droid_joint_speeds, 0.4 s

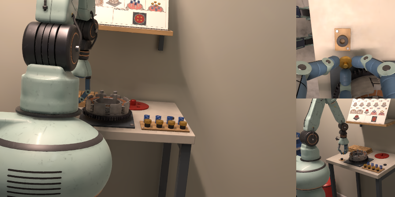R joints 10 16 138 17 23 4, 312 -34 78, 0 10 -100, 87 -49 -5, 16, tips 0 -19 146, 16 10 147, -9 5 144. Torso joints 311. Base. Camera -1035 -135 431, 97 -11 -24, -9 -99 9

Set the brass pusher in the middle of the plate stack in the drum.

[0.43, -0.09, -0.44, -0.18, 0.57, -0.21, 1.00, 0.000, 0.005, -0.002, -0.007, -0.006, -0.004, 0.005, -0.005, -0.004, 0.000, 0.000, 0.000, 0.000]
